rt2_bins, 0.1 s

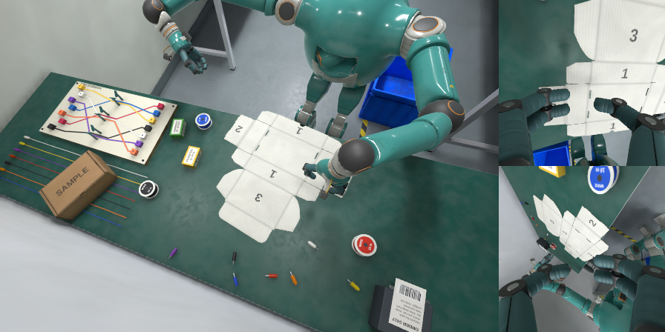R 498 -373 217, 18 74 -65, -72 -35 -59, 31, tips 0 -25 130, 12 23 131, -12 23 131. L 642 159 129, 0 -19 -98, 0 -98 19, 31, tips 0 24 129, 12 -23 131, -12 -23 131. Base. Camera 913 165 824, -28 -30 -91, -52 85 -12

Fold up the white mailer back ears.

0 132 134 126 133 128 131 192 128 128 128 128 128 128 128 128 128 128 128 128 128 128 128 193 128 128 128 128 128 128 128 128 128 128 128 128
